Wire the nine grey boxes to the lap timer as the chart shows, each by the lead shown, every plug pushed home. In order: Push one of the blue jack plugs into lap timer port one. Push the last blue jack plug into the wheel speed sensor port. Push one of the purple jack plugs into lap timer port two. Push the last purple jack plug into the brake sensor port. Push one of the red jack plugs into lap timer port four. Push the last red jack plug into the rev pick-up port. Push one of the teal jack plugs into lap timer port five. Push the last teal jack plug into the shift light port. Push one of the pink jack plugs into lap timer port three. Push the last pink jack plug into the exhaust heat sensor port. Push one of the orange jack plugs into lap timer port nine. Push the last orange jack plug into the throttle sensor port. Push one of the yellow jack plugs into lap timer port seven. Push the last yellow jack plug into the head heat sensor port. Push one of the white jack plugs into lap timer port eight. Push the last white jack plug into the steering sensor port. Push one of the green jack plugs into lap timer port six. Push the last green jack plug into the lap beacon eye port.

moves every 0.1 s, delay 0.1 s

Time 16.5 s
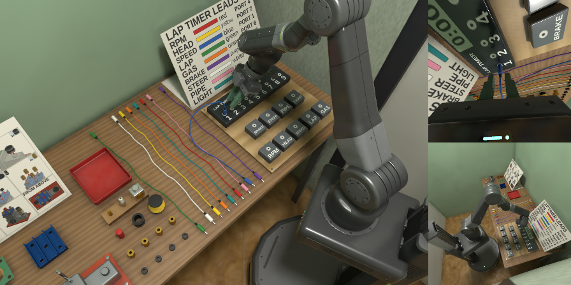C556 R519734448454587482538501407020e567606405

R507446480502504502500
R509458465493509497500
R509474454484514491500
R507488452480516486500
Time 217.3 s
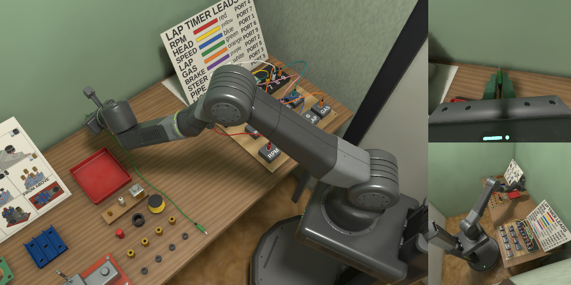C556 R406722424441565548559494581011e514636372

R552468513500512490500
R557479518498514488500
R559487520496515486500
R560492522494514485500
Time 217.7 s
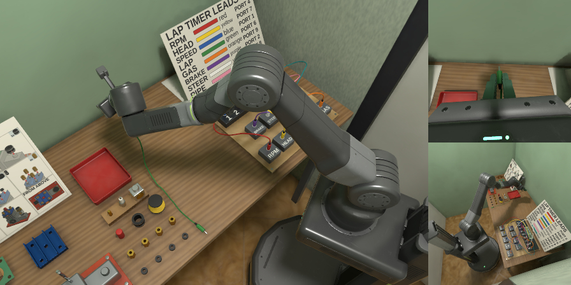C556 R427707429460572557571485569011e525620369

R559493522493514486500
R560493522491515486500
R560493522488515486500
R560493522486514487500
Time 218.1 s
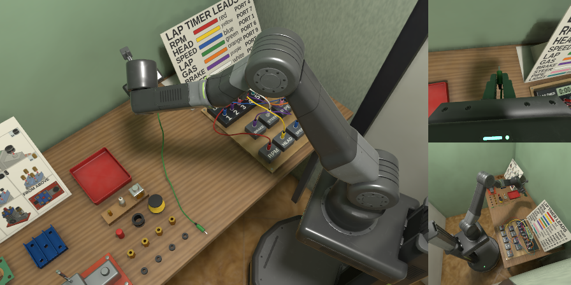C556 R453704439488583554580476555011e533613372

R560494522484514488500
R560496522482514490500
R559498523480513491500
R559501524479513493500
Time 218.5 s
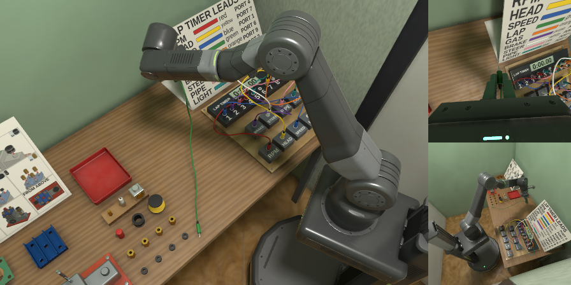C556 R479702448513594532586473544011e540610381

R559503524478512494500
R558506525477512496500
R557509525476512498500
R557512526477511501500
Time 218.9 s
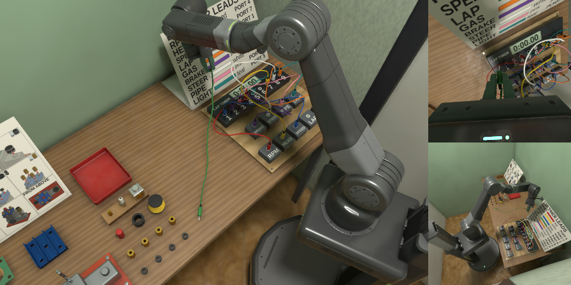C556 R504703459524597496591479536011e546612396

R557514525478511503500
R555517524479510504500
R553521523481510504500
R549529519482509504500
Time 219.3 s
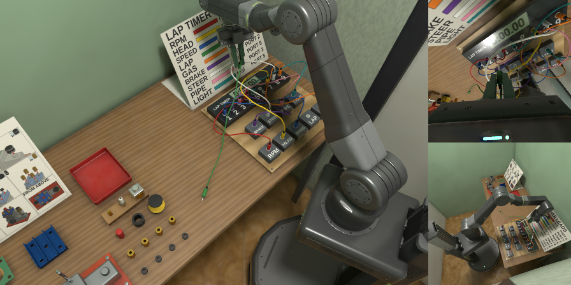C556 R529710471517590460597493525011e556621417

R543536515484508504500
R528540508488505501500
R515540501492503498500
R506533497495501497500
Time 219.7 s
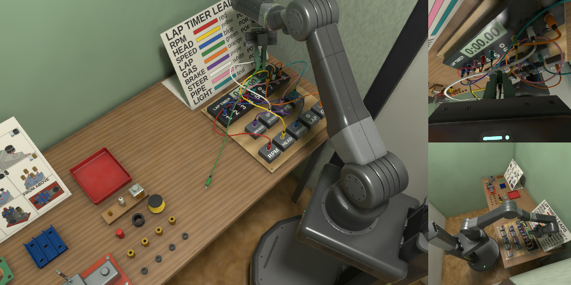C556 R547725478507578438599503514011e563636434

R503523497497500498500
R501512497
hold
hold
